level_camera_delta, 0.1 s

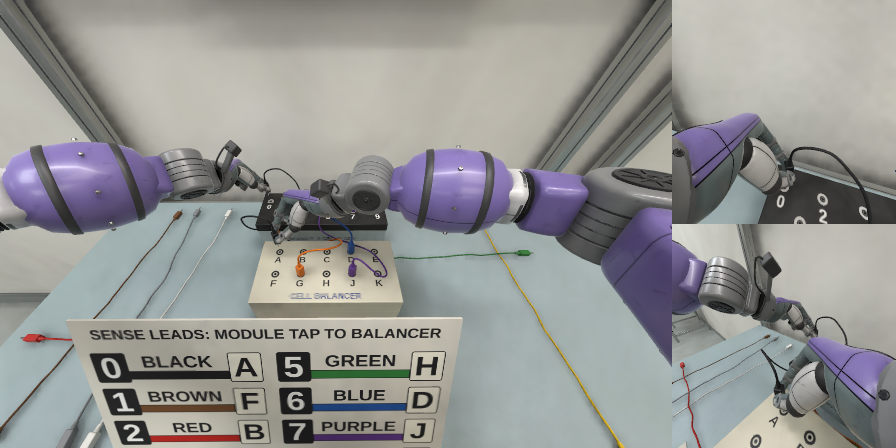R -118 352 312, -56 77 -32, -50 0 86, 1, tips 16 37 124, 16 59 125, 7 45 62, -10 43 56. L -186 360 487, 55 77 32, 50 0 -86, 1, tips 15 -35 124, 16 -58 125, 7 -45 63, -10 -43 56. Base. Head 0 46. Camera 511, 0 72 70, 100 0 0

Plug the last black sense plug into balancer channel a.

R500515501500500500499t501512496i502487495m500500500r500500500 L501515500500500500499t502487495i502513495m500500500r500500500 B500500500
